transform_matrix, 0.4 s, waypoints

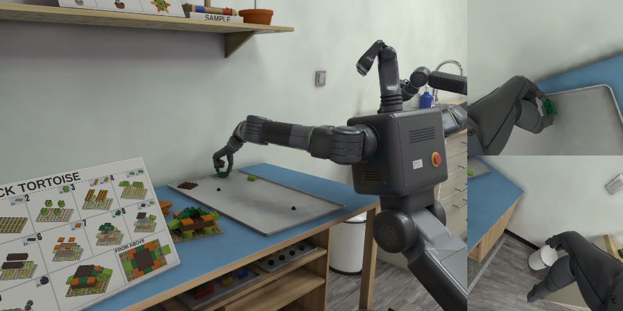R 322 -389 1002, 0 0 -100, 100 0 0, 96, tips 15 -12 123, 21 106 124, 4 106 125, -13 107 122, -28 104 102. L 757 188 770, 0 0 -100, -90 -45 0, 13, tips 15 -28 124, 15 -69 125, 6 -44 69, -10 -40 61, -21 -39 55. Base. Camera -657 1149 1254, 79 -57 -23, -58 -81 0
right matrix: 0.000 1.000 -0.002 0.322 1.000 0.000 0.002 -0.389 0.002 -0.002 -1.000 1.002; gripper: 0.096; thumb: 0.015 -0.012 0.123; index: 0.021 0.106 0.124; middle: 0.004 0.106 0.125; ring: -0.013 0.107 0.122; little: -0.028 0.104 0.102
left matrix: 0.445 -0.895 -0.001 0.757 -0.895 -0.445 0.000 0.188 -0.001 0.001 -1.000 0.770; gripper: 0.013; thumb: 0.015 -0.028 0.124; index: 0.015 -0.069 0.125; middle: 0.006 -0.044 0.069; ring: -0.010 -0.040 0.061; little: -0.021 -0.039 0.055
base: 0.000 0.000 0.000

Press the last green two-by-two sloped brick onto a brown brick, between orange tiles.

right matrix: 0.000 1.000 -0.001 0.322 1.000 0.000 0.002 -0.389 0.002 -0.001 -1.000 1.002
left matrix: 0.445 -0.895 -0.002 0.755 -0.895 -0.445 0.000 0.190 -0.001 0.001 -1.000 0.823; gripper: 0.000; thumb: 0.018 -0.052 0.116; index: 0.018 -0.044 0.117; middle: 0.006 -0.044 0.064; ring: -0.010 -0.041 0.057; little: -0.021 -0.040 0.052
